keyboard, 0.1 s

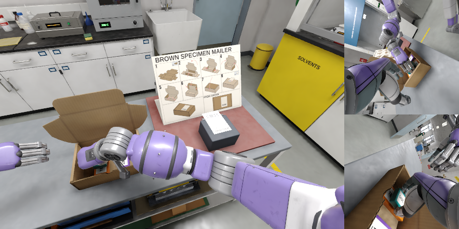R -264 513 269, -15 87 47, -95 0 -30, 40, tips 15 19 124, 21 74 125, 4 74 126, -12 66 121. L -404 405 209, -7 87 50, -96 7 -26, 58, tips 15 -10 124, 21 -83 125, 4 -83 125, -13 -83 122. Base. Head -17 46. Camera 560, 0 72 70, 100 0 0

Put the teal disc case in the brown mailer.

R> f1 thumb 0 -5 1 index 0 2 0 middle 0 2 1 L> x1
